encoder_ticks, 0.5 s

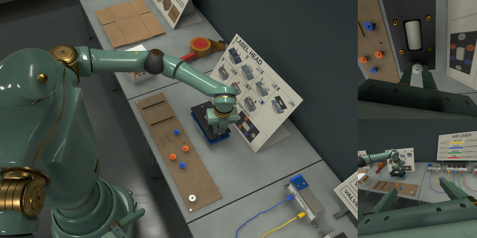R joints 13 69 33 125 -96 83 -37, 416 -320 1261, 64 65 -41, 73 -68 5, 110. L joints 86 18 -83 54 -134 105 99, 612 167 958, 0 -1 -100, 99 13 0, 24. Torso joints 356. Base. Camera 473 -530 2000, -2 58 -81, 100 3 0
2199,2831,2424,3472,954,2990,1624,110,3023,2252,1108,2658,528,3248,3177,24,356,0,0,2048

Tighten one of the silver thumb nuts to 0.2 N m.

2198,2831,2425,3472,954,2991,1623,110,3063,2253,1019,2658,626,3195,2519,0,356,0,0,2048
